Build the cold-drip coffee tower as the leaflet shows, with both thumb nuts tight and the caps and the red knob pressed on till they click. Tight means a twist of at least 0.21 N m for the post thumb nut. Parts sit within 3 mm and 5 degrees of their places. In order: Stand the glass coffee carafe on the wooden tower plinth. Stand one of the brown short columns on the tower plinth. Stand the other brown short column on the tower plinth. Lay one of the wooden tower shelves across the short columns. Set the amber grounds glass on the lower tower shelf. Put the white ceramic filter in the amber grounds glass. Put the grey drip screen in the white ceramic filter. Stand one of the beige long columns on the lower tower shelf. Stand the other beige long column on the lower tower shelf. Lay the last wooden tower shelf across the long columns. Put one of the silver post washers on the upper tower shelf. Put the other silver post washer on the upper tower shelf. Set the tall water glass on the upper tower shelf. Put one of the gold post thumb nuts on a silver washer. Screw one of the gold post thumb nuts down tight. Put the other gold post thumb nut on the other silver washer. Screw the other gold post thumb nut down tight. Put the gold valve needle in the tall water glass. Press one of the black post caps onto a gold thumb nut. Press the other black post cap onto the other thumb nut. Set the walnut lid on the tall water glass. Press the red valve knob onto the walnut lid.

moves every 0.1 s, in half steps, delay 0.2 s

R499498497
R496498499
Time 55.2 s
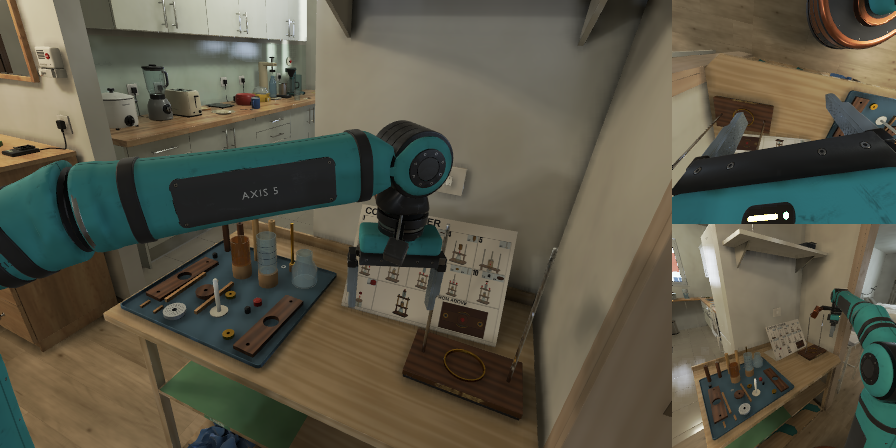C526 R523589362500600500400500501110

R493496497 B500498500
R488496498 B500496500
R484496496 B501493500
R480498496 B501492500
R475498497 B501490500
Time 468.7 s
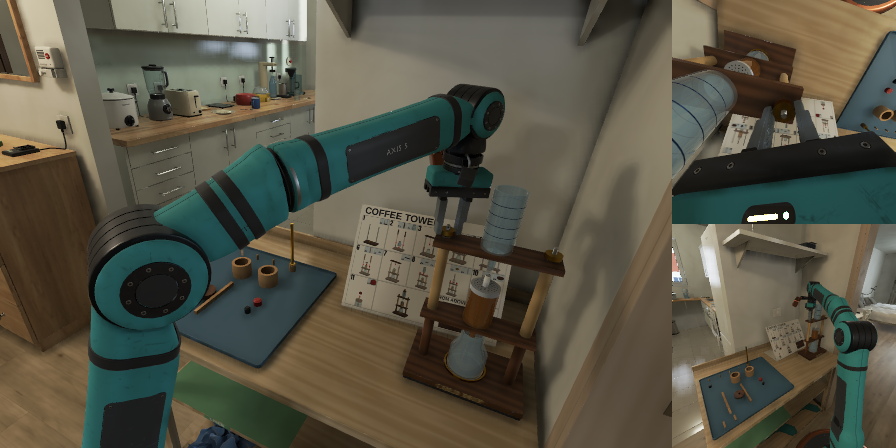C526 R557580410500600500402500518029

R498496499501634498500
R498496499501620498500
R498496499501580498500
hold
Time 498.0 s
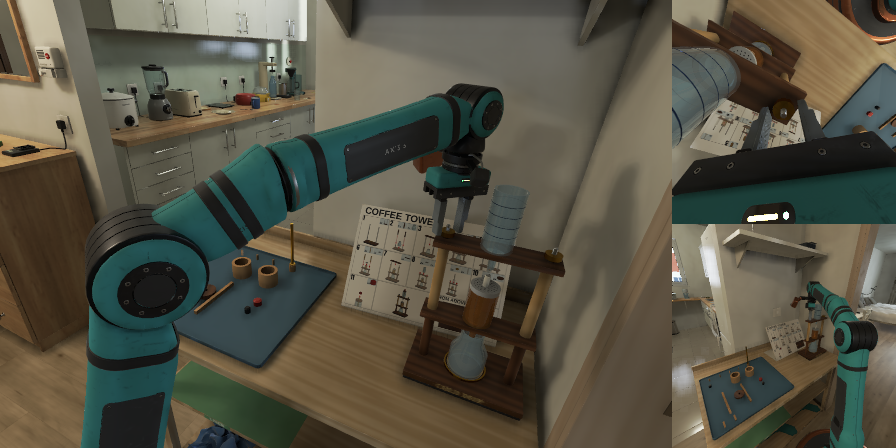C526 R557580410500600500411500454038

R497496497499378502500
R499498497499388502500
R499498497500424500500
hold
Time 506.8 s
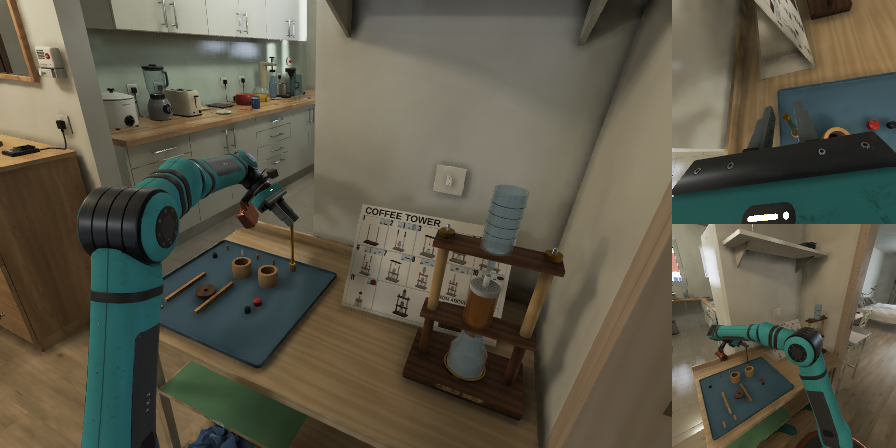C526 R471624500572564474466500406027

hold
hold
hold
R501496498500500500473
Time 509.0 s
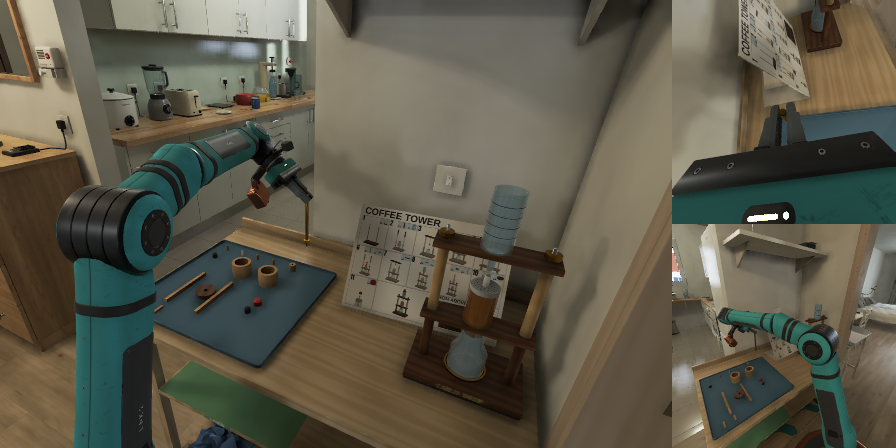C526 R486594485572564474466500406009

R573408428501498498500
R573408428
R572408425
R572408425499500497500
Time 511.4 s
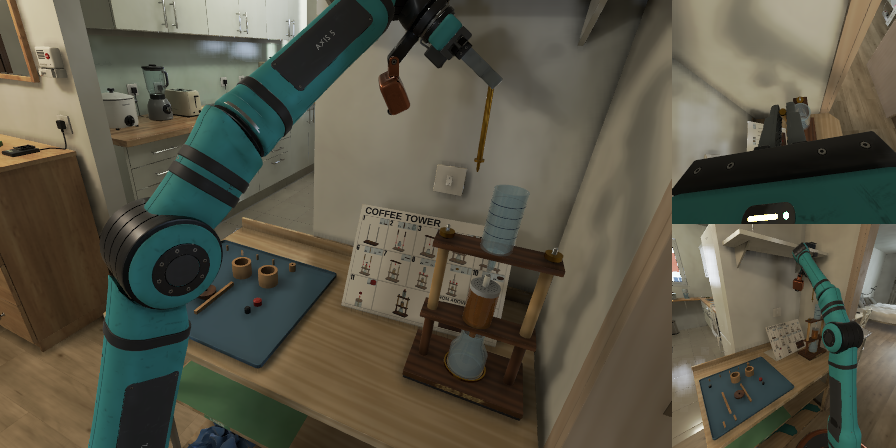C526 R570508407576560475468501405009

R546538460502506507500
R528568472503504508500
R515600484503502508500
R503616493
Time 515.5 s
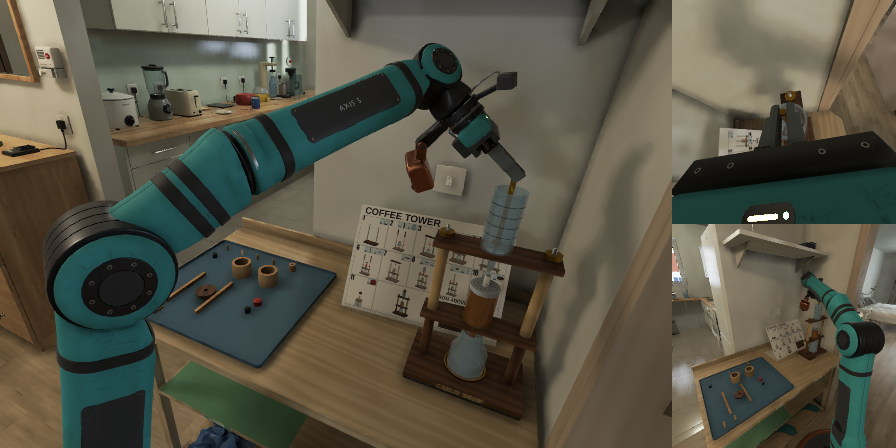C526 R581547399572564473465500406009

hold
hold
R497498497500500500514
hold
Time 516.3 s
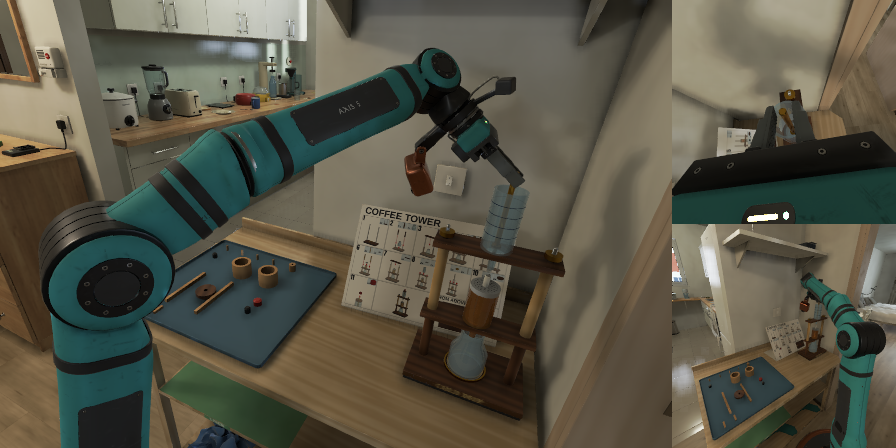C526 R580548399572564473465500406023

R483496504502502501500
R463496513501504503500
R434498526502508505500
R415502536503510508500
R398514546505512510500
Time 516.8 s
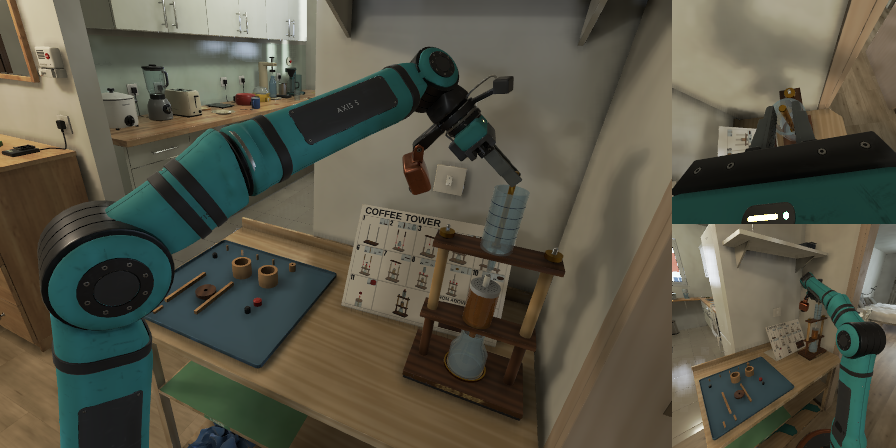C526 R577548401571565472463500407023

R387524553506514513500
R382538559506514513500
R384546560508514514500
R388552562507514516500
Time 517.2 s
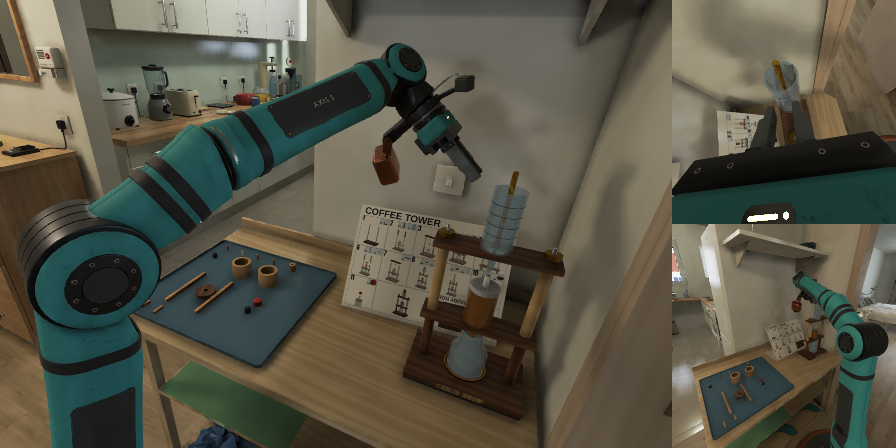C526 R560551409565570469457500410023

R391556561507516516500
R392560563507516516500
R394566564508514514500
R394566564508514514500
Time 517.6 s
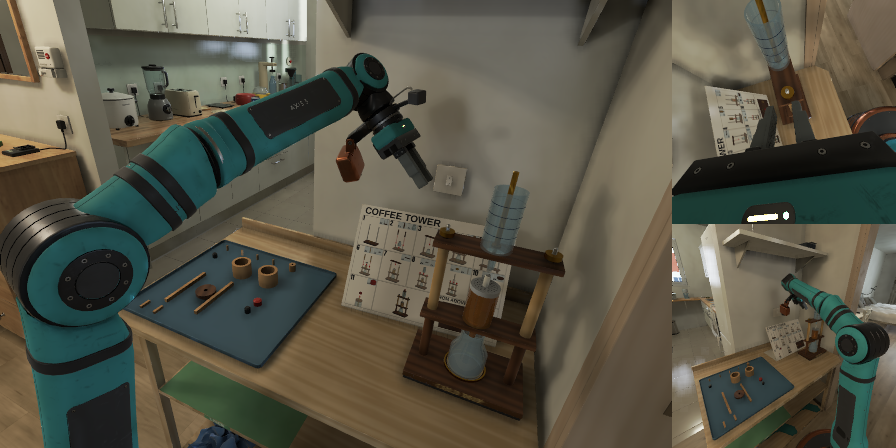C526 R541560421556576466449500414023

R394568562509514514500
R396568563510514513500
R396568563510514513503
R396568565510514513500
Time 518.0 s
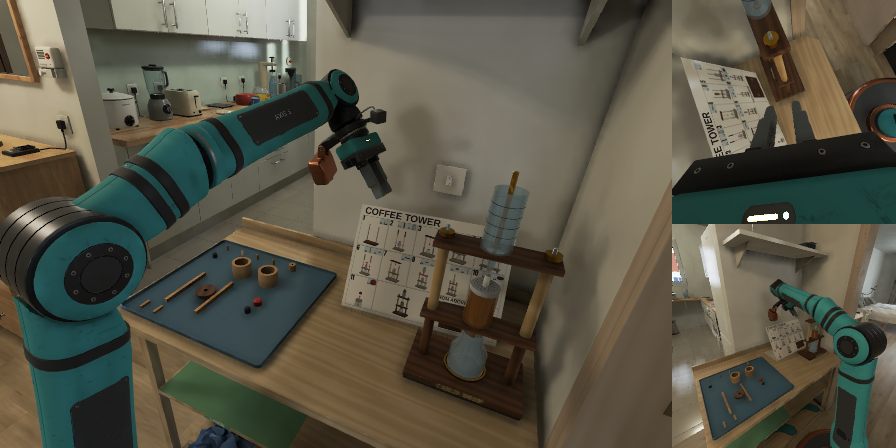C526 R523572432547581466441500419023

R396570565509514514500
R396570565510514513500
R397568565510514513503
R397568565510514513500
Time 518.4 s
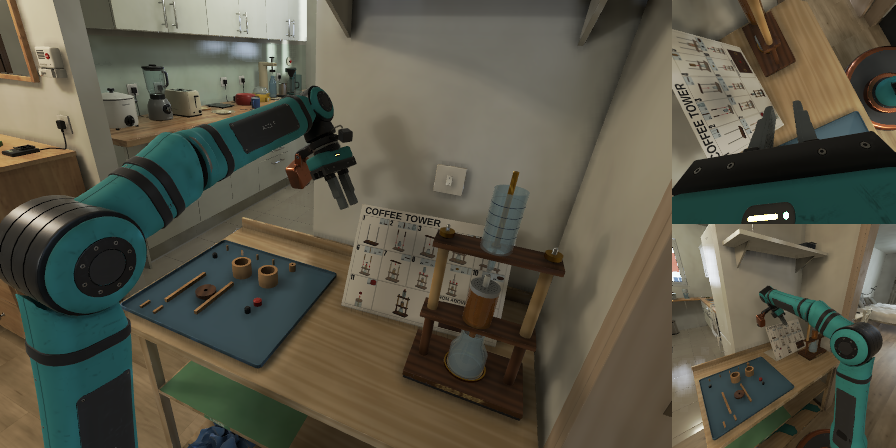C526 R505584444539586467435500424026

R397568565510514513500
R397570565513514511500
R396570565513514511503
R397568565513514511500
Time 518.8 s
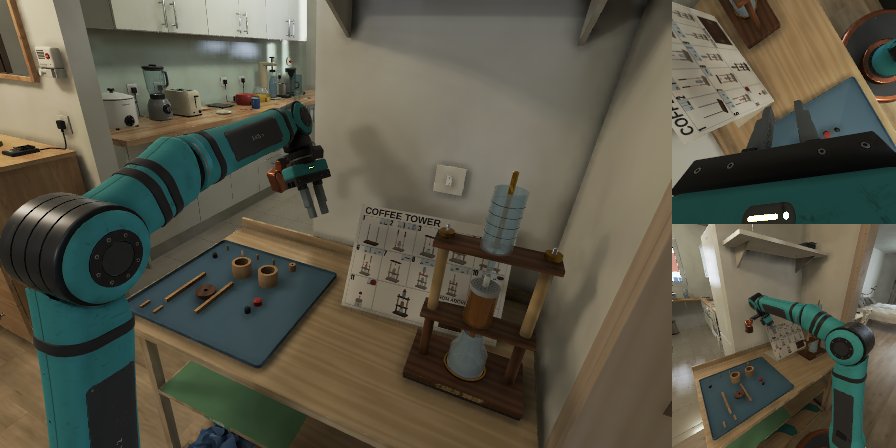C526 R487597455530590469429500430029

R397570565511514511500
R397570567513514511500
R397570567513514511500
R397568565513514511500
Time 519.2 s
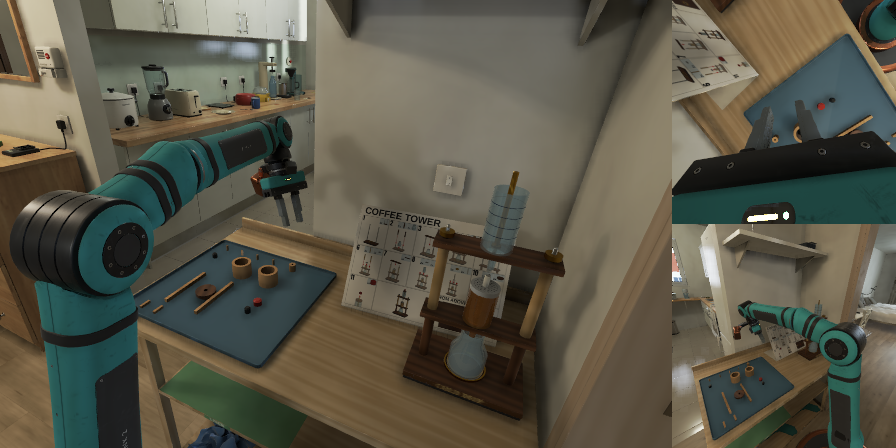C526 R470609467523593473423500436032

R399568566513514510503
R399568568513514510500
R399568568513514510500
R399570568513514510500
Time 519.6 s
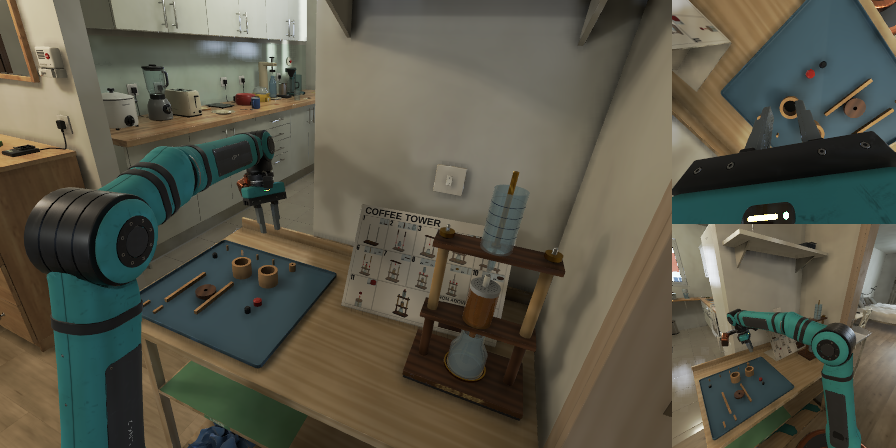C526 R452621479516596478418500443035

R399570568513514510500
R399568566514514508500
R400568569514514508500
R400568569514514508500
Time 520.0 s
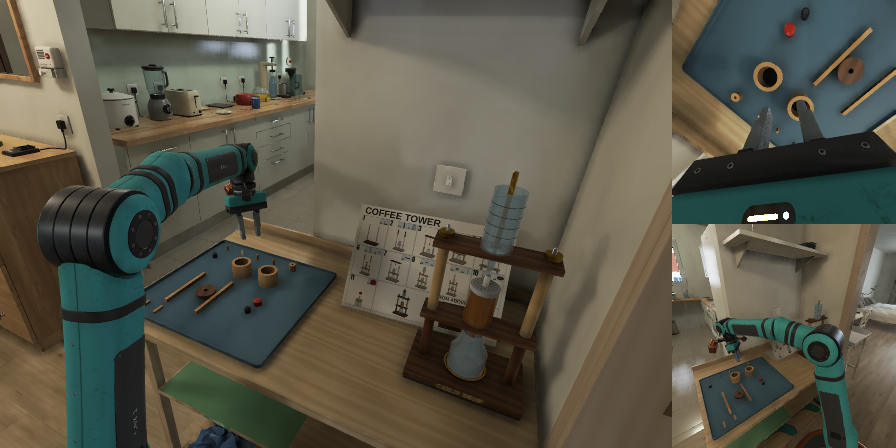C526 R435633491509598484413500450035

R400570569514514508500
R401570567514514508500
R404570566514514508500
R414564561514512508500
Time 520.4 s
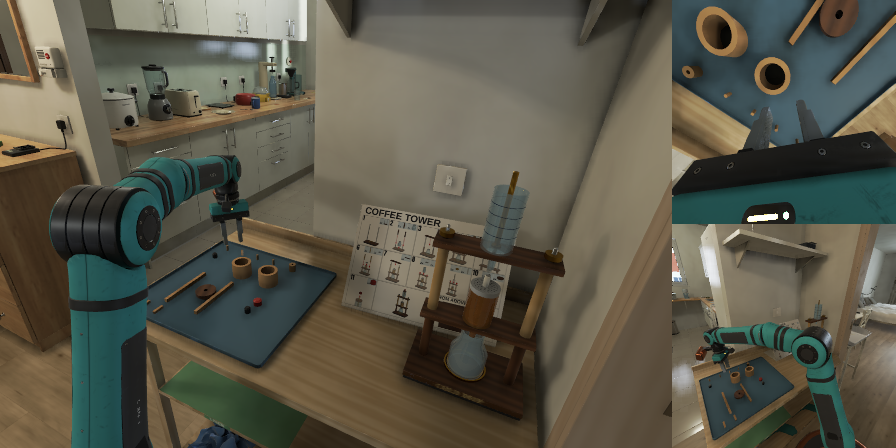C526 R418645503505599491409501458035

R426556553512510507500
R446540539509508504500
R464528527506506502500
R482514514504504501500
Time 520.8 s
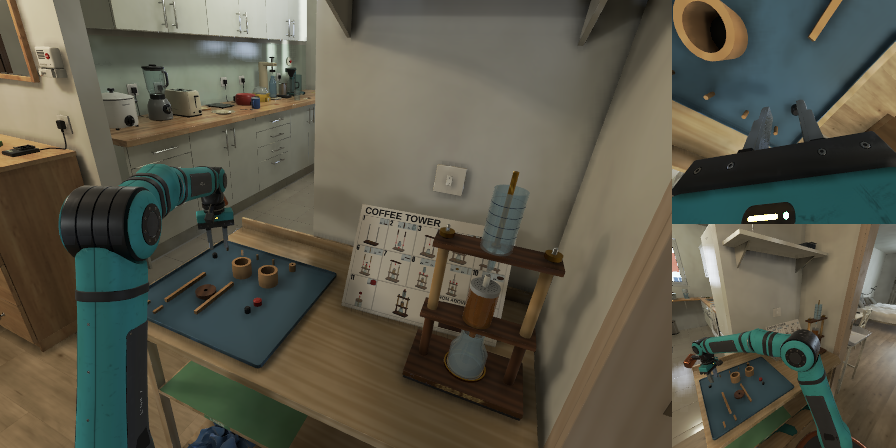C526 R403656514501600498407500464035

hold
hold
hold
hold
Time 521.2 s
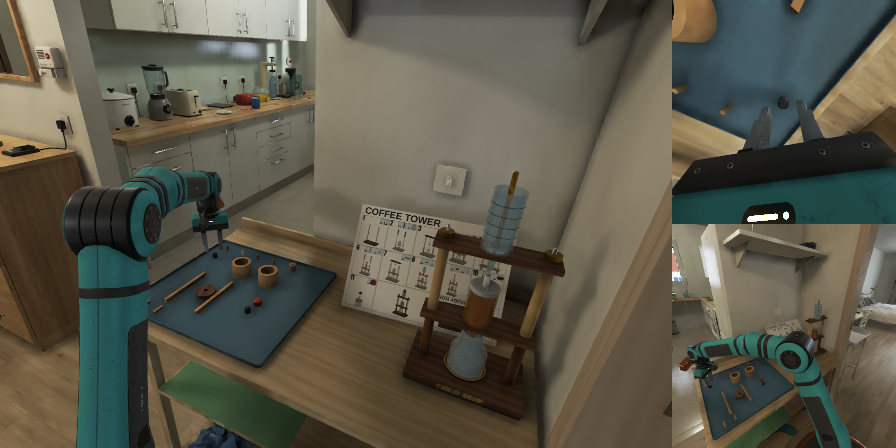C526 R400659516500600500406500466035

hold
R503498499
R504498500
hold
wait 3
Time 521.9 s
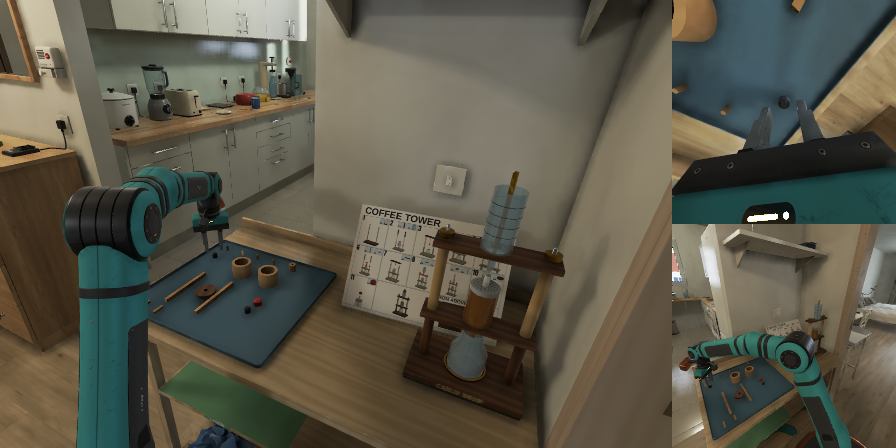C526 R400659517500600500406500466035

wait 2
R501504498
R501512498
R499524497
R499530497
R499528497
R501522498
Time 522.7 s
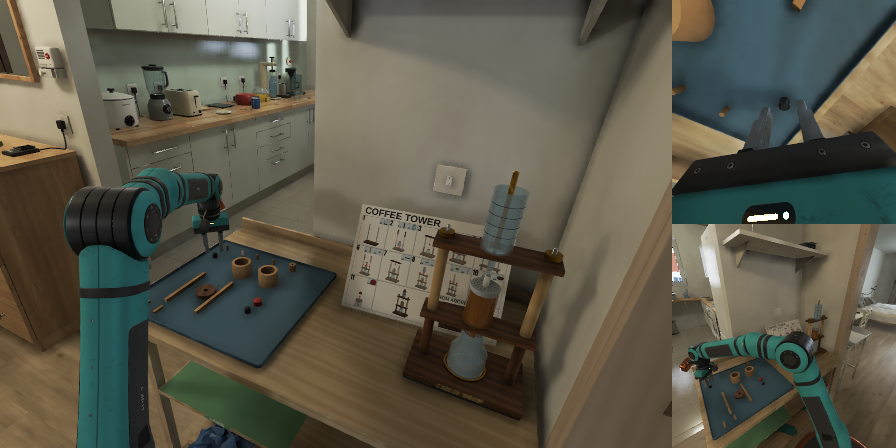C526 R400662517500600500406500466035

hold
hold
R501498498
R501498498502500501474
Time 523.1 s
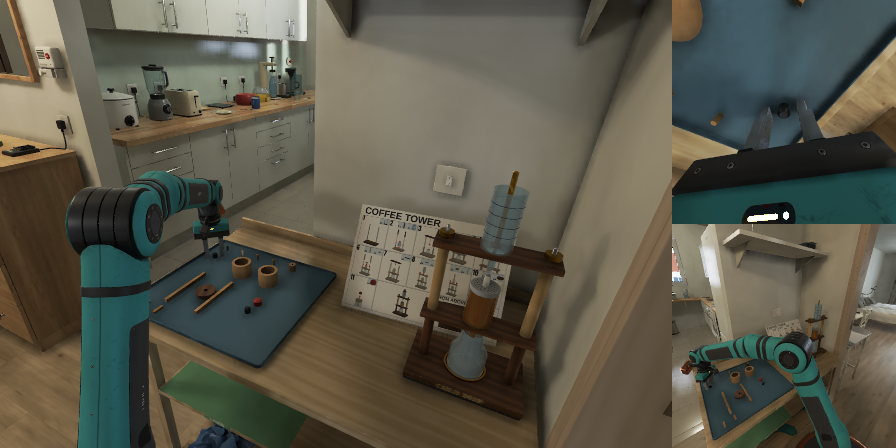C526 R400666516500600500406500466035

hold
hold
hold
hold
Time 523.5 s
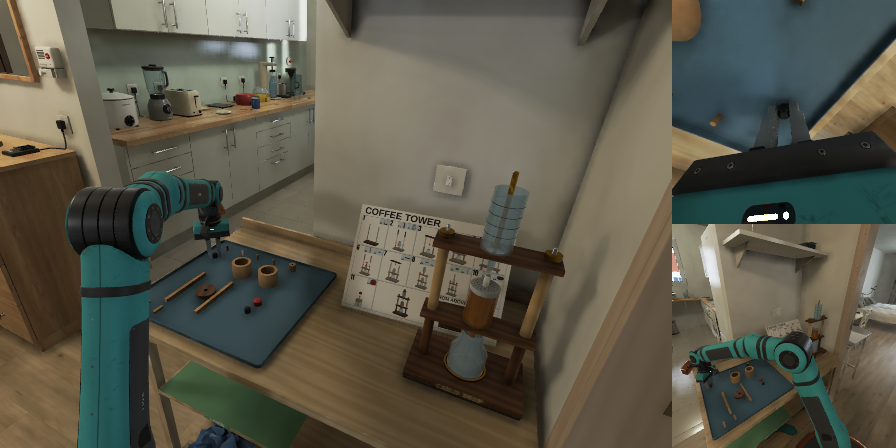C526 R400666516500600501406500466016

hold
R501480498
R504462495
R519442490
R540432481
R570428469
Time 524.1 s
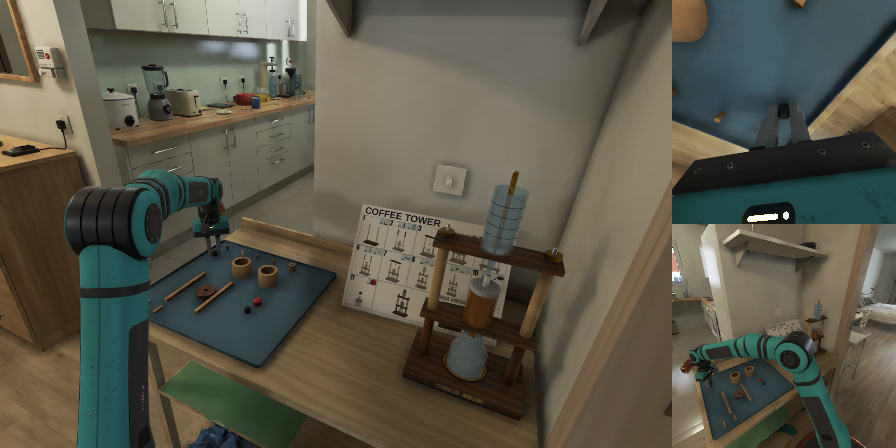C526 R401661516500600501406500466016

R593426459499500497500
R609432452
R614434450500500496500
R616438449
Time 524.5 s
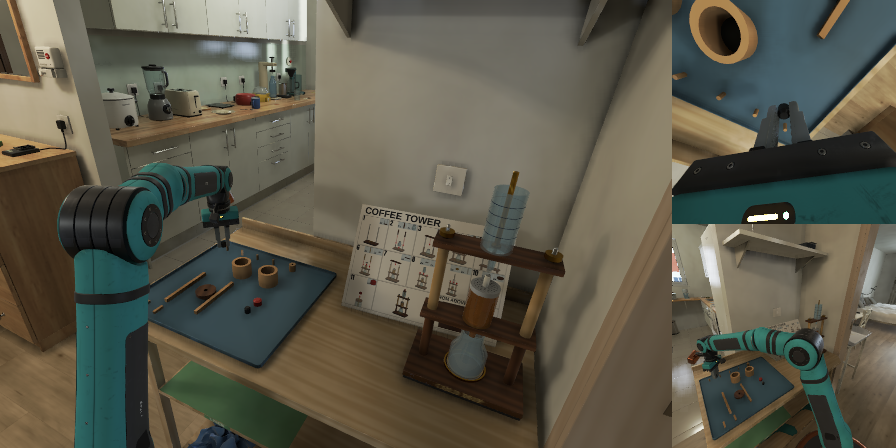C526 R415649510500600500406501466016

R617438447501502496500
R617440447
R617440447500502496500
R617442447500500496500
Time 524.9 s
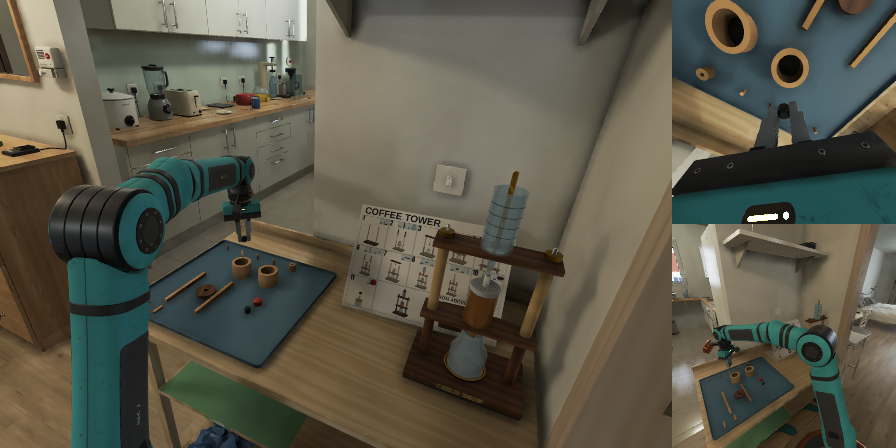C526 R435639501502600501406502467016

R617442447500500496500
R619442448
R618442449500500496500
R618442449
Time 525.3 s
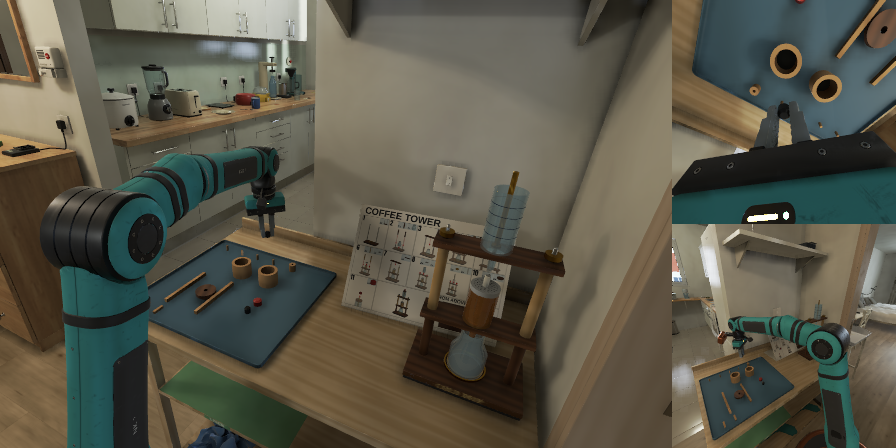C526 R456629492503600501406503467016

R616444449500500496500
R617444447500500496500
R617444447502500494500
R617444447
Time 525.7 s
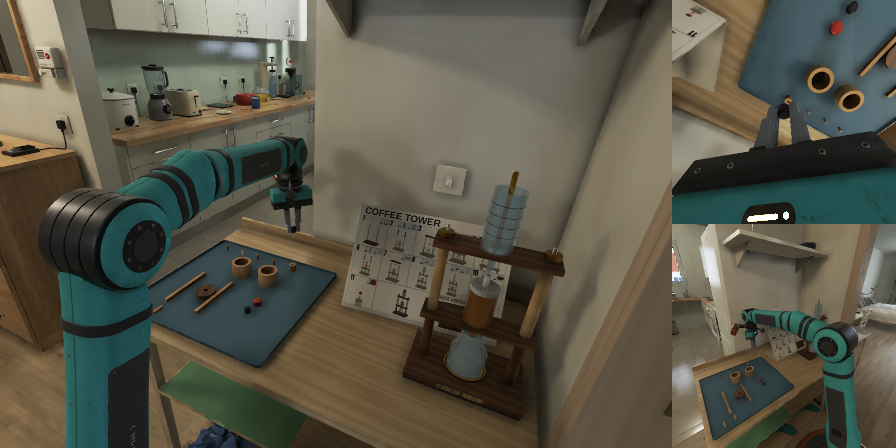C526 R477619483505600501406505467016

R617444447500502496500
R617444447500502496500
R617446447
R617444447500500496500
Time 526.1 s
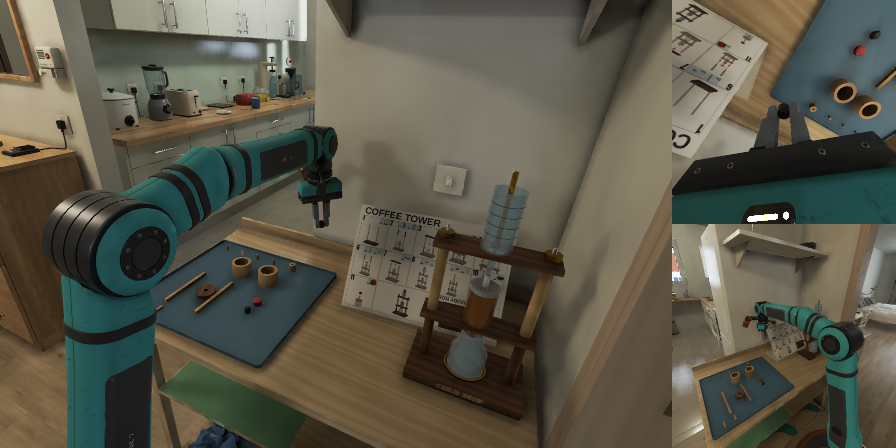C526 R498610474507600502406507468016

R615442446
R615442446500500496500
R613442445
R614442444
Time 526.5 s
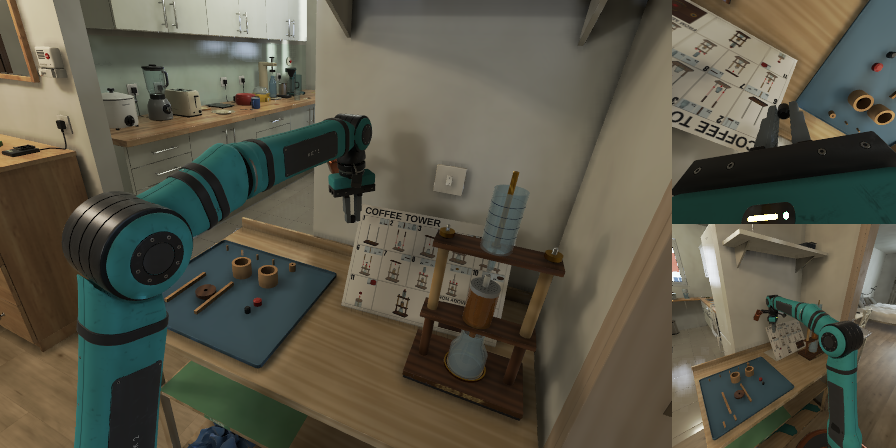C526 R518600464508600502406508468016

R614444444
R614442444
R614444444500500496500
R616446444
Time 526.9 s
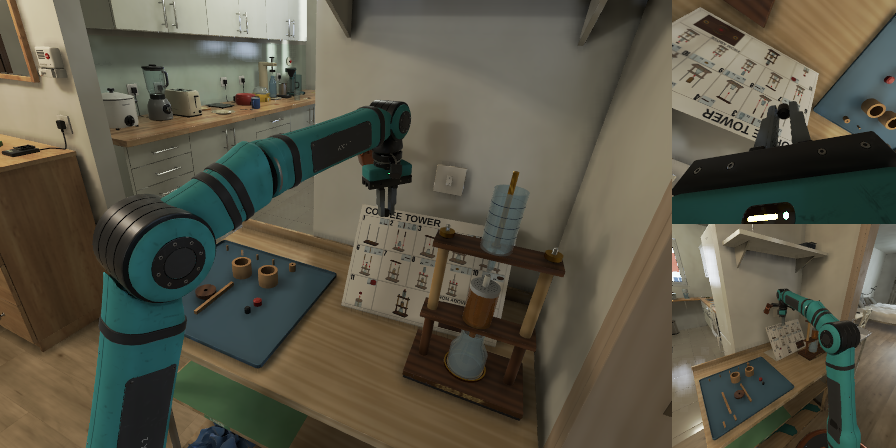C526 R539591455509600502406509468016

R617448442500502494500
R619450443500502494500
R619452443500500494500
R618454441500500494500
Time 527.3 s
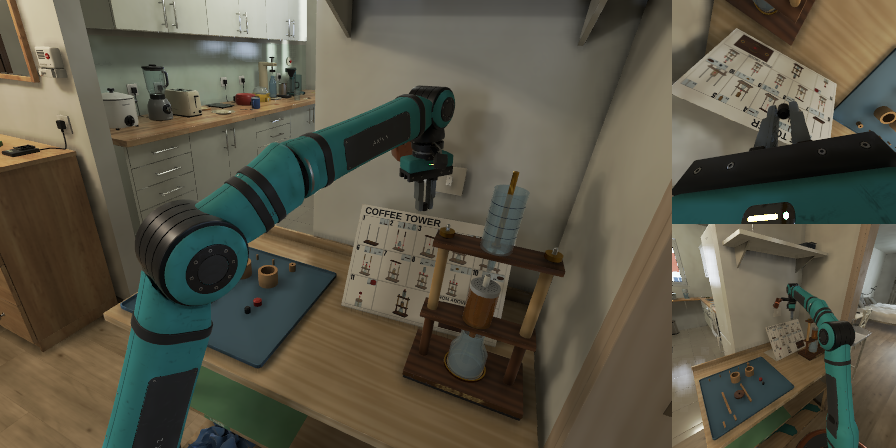C526 R560582445511599503406511468016

R616458438503500493500
R614460433
R609460424502500494500
R602464413
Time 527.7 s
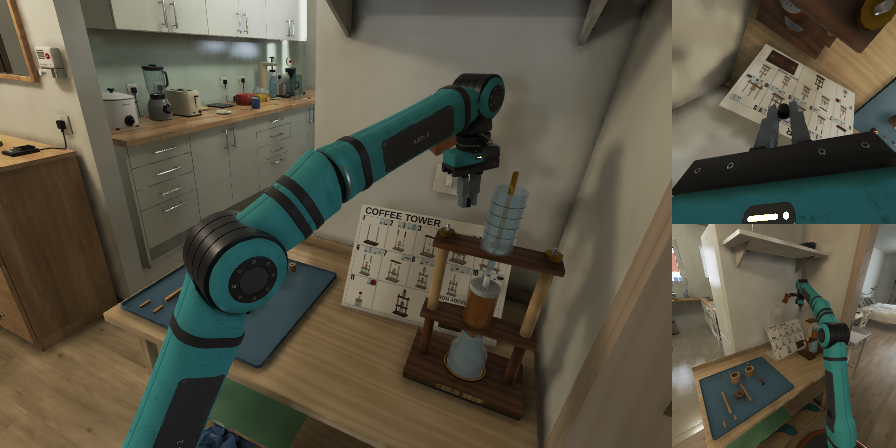C526 R580574434515599504406515468016

R590466402499500502500
R569468388497500507500
R550474376496500511500
R529482370494498515500
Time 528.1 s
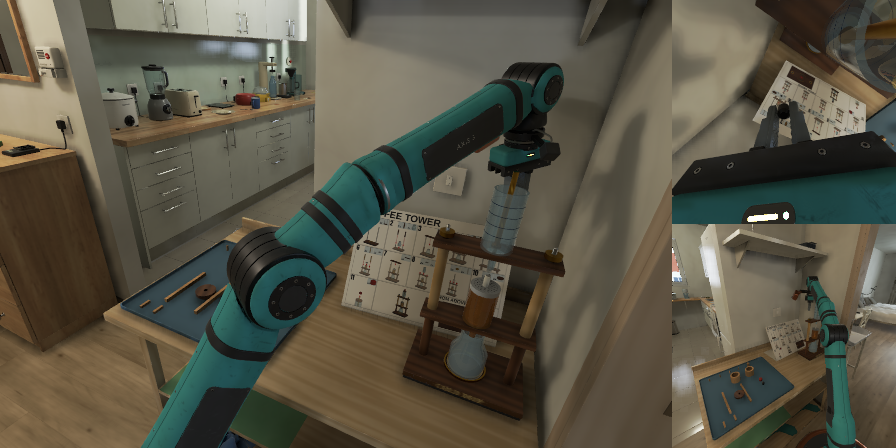C526 R597569418514599505406515468016

R513490372495498518500
R503506392495498518500
R498520418494500515500
R495528453496500509500
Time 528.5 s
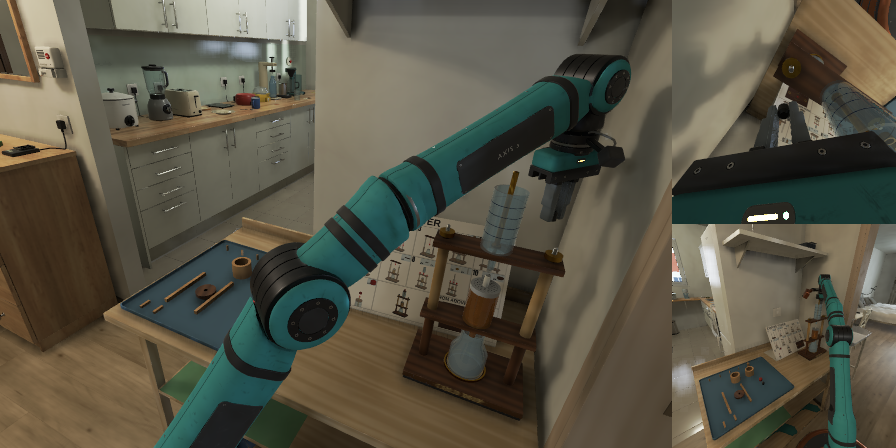C526 R601567396504600502406505467016

R494528476
R495518492499500502500
R497508497
hold
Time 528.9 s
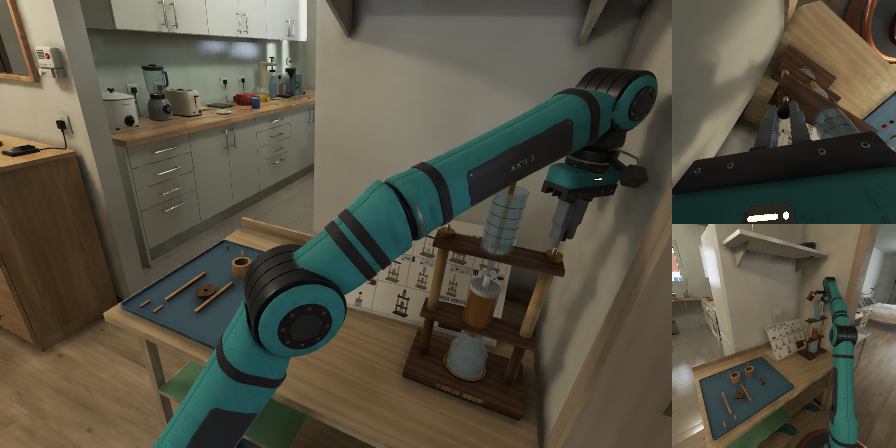C526 R601572390500600501406500467016

hold
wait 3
R494498498
hold
hold
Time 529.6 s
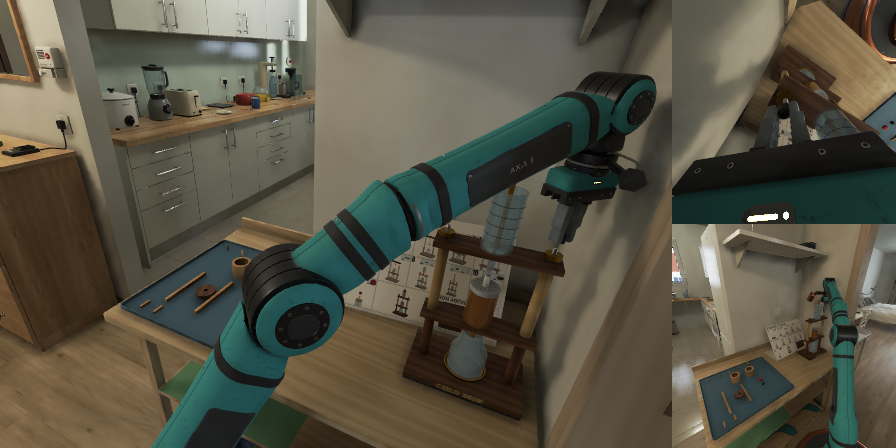C526 R601572390500600500406500467016

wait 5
R497498497
R495502496
R495506496
R495508496
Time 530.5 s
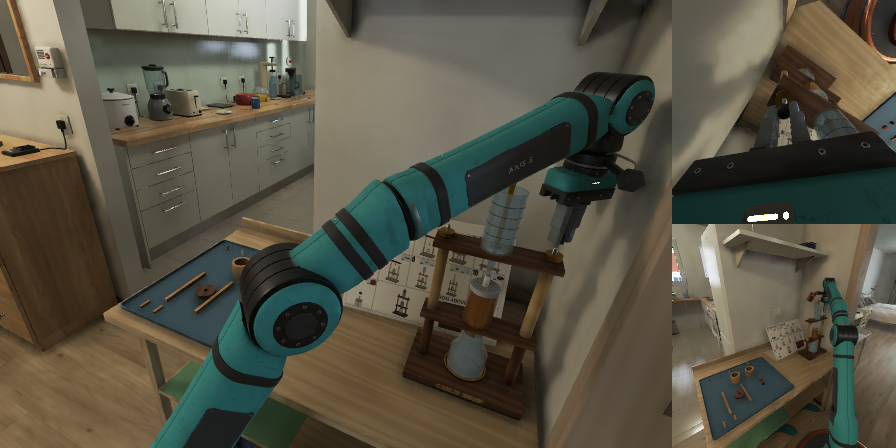C526 R601573390500600500406500467016

R496510499
R498510499
R498508499
R499508497
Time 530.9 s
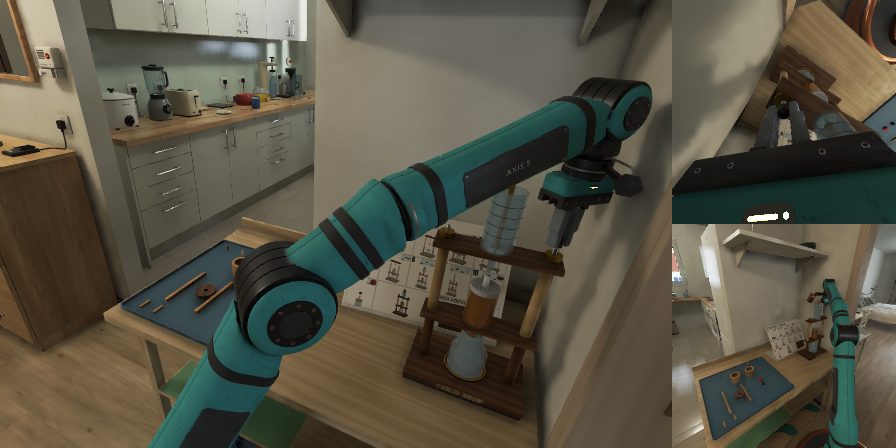C526 R600575390500600500406500467016

R497506497
hold
hold
hold
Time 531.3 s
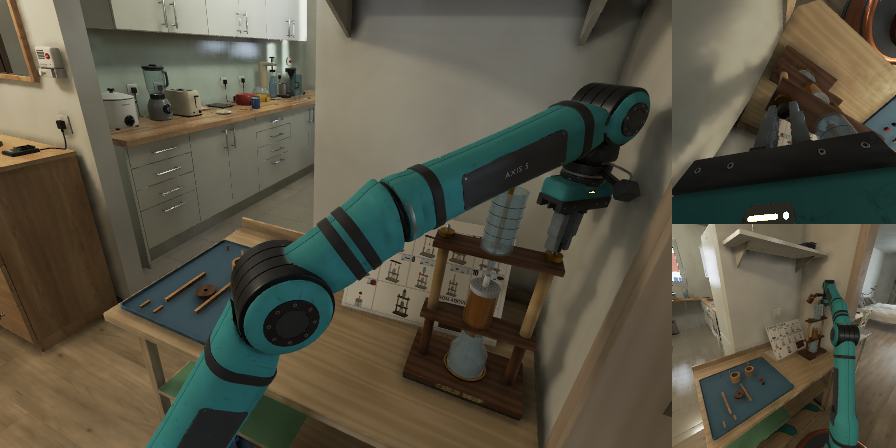C526 R600576390500600500406500467016

R498504499
R499510497
R498512499
R498512499
R498512499502500501500
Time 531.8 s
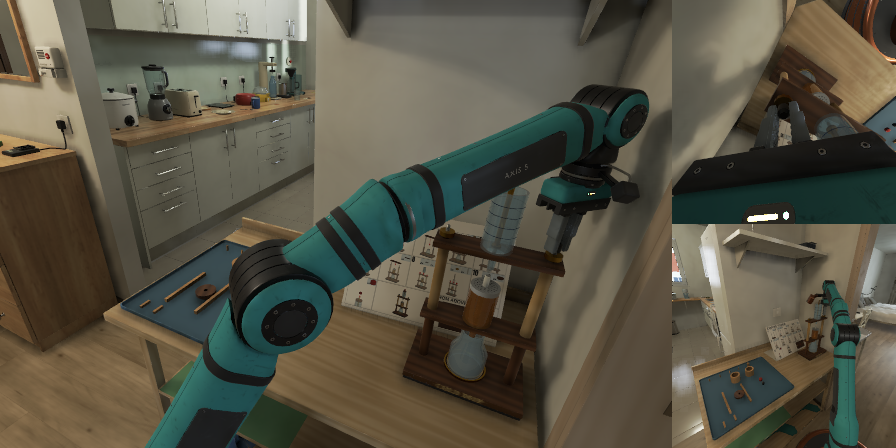C526 R600577390500600500406500467016

R498514499
hold
hold
R498510499
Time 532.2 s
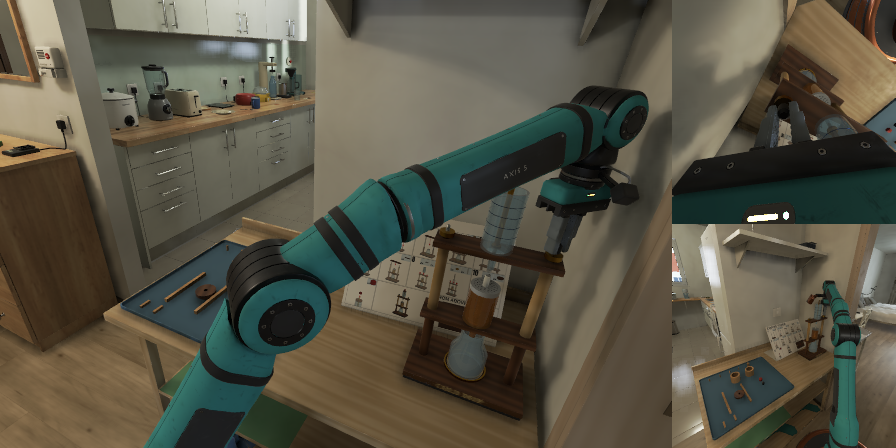C526 R600577390500600501406501467016

R498504499
R498500499
R498498499
R498496499
hold
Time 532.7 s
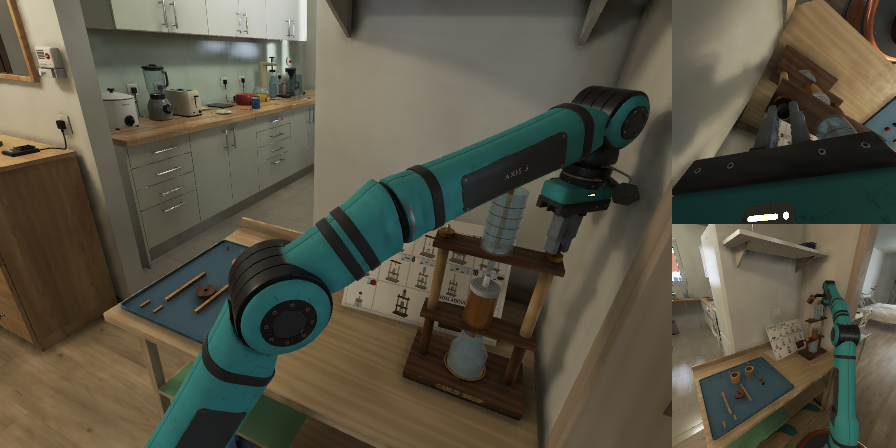C526 R600577390500600501406500467016

hold
R497496497
hold
R497496497500500500500
hold
R496496499500500500514
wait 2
R499498497
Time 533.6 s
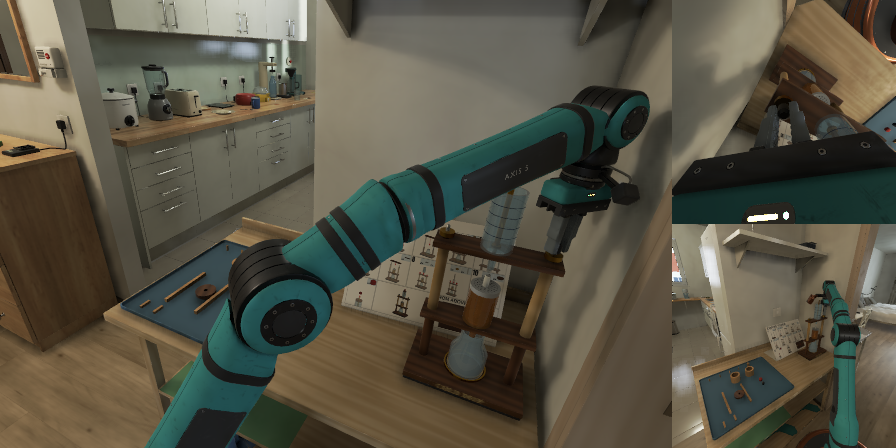C526 R600577390500600501406500467029

hold
hold
hold
R497480501501502498500
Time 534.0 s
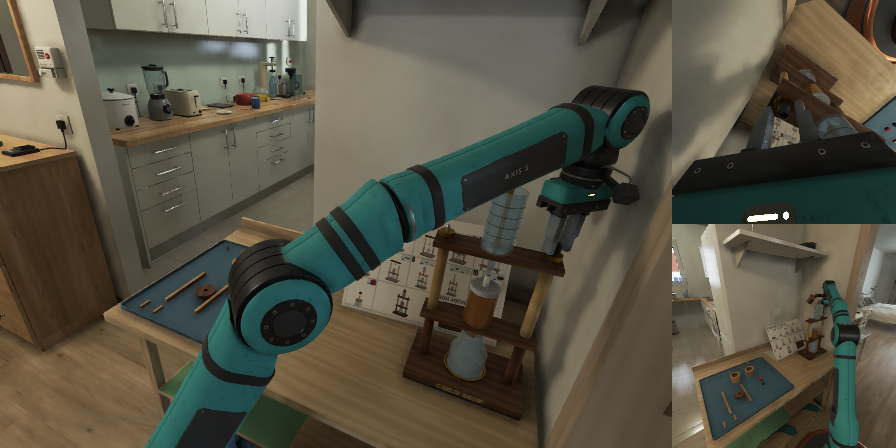C526 R600577390500600501406500467030

R498462506502502494500
R502438518504504491500
R505428532502506488500
R508438552502508488500
R509460570502510488500
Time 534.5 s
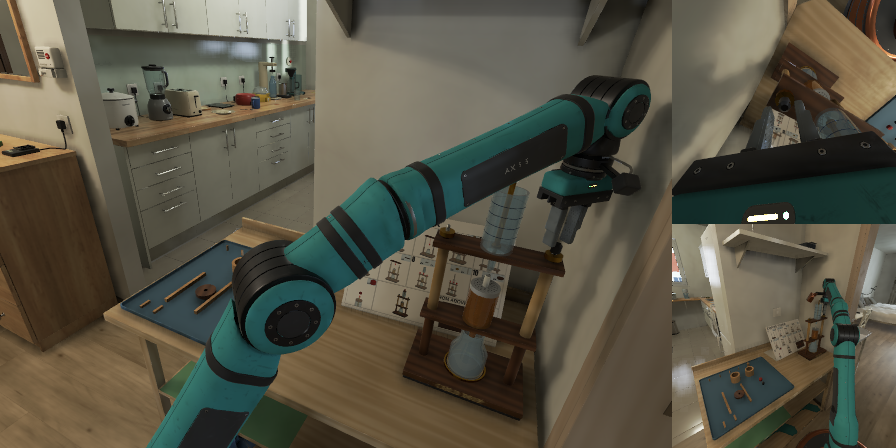C526 R601571392503600502405504469030

R500488588500508489500
R483506599499506491500
R451514599496504494500
R422514590494504498500
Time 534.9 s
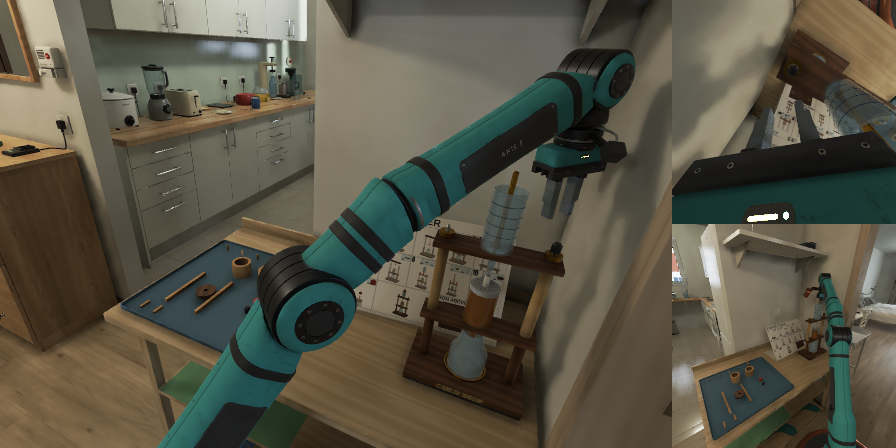C526 R602565405510599502404510474030

R396512573494502500500
R382514559495500502500
R377522547497498503500
R374532537497498503500
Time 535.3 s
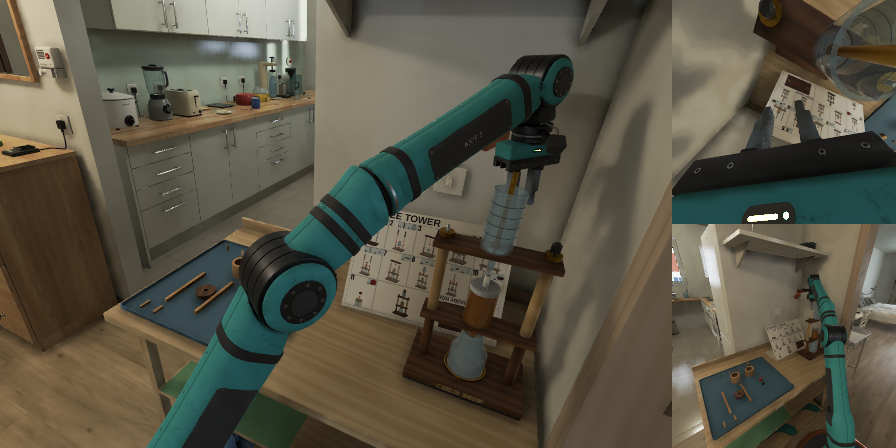C526 R589568421511599498404510475030

R377544529499498504500
R377554523
R381562518500498504500
R382566516501498503503
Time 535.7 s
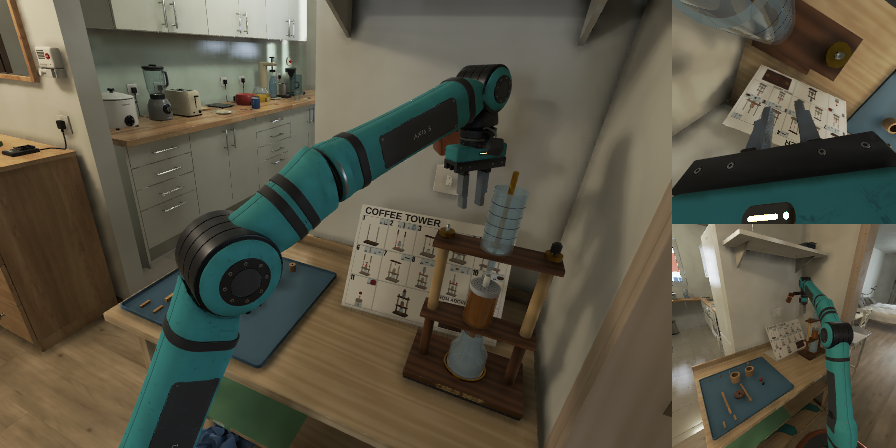C526 R568575428510599496404508474030

R385568513503498503500
R384570513503498503500
R384570513503498503500
R384570513503496503500
